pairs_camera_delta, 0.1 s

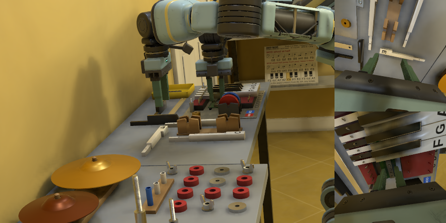R 159 -47 1784, 11 96 26, 97 -4 -26, 23. L -14 -35 1541, 11 96 26, -24 28 -93, 62. Base. Camera 468, -11 -96 -26

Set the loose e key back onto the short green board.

R: position x=+2 y=-36 z=+17 | L: position x=+1 y=+6 z=+4 | base forward=+0 left=+0 turn_left=+0.0
